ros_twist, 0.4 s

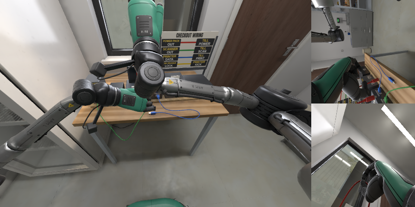R 540 -2 1255, 99 -2 -10, 10 1 99, 0, tips 18 38 107, 20 51 109, 7 45 64, -10 43 56, -22 42 51. L 473 2 979, 69 -31 -65, 40 92 -1, 17, tips 17 -24 106, 17 -70 107, 6 -43 74, -10 -40 66, -22 -39 60. Base. Head -6 34. Camera 151 -9 1283, 73 -8 -68, -10 -100 1

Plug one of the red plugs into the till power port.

right_twist: {linear: {x: 0.000, y: 0.000, z: 0.000}, angular: {x: 0.00, y: 0.00, z: 0.00}}
right_gripper: {position: 0.000}
right_thumb: {thumb_x: 0.000, thumb_y: 0.000, thumb_z: 0.000}
right_index: {index_x: 0.000, index_y: 0.000, index_z: 0.000}
right_middle: {middle_x: 0.000, middle_y: 0.000, middle_z: 0.000}
right_ring: {ring_x: 0.000, ring_y: 0.000, ring_z: 0.000}
right_little: {little_x: 0.000, little_y: 0.000, little_z: 0.000}
left_twist: {linear: {x: 0.000, y: 0.000, z: 0.000}, angular: {x: 0.00, y: 0.00, z: 0.00}}
left_gripper: {position: 0.017}
left_thumb: {thumb_x: 0.000, thumb_y: 0.000, thumb_z: 0.000}
left_index: {index_x: 0.000, index_y: 0.000, index_z: 0.000}
left_middle: {middle_x: 0.000, middle_y: 0.000, middle_z: 0.000}
left_ring: {ring_x: 0.000, ring_y: 0.000, ring_z: 0.000}
left_little: {little_x: 0.000, little_y: 0.000, little_z: 0.000}
cmd_vel: {linear: {x: 0.000, y: 0.000}, angular: {z: 0.000}}
head: {pan: 0.00, tilt: 0.00}
